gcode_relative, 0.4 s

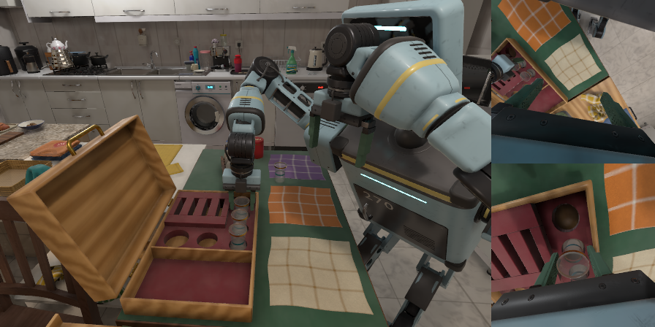R 424 -319 867, 1 0 -100, -77 64 -1, 52. L 361 -56 1137, 0 0 -100, 0 100 0, 110. Base. Camera 827 260 1386, -52 -72 -46, -81 59 -1

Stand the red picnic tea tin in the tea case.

T1 G91 G1 X0.1 Y0.0 Z2.6 A0.0 B0.0 C0.0 S66.4
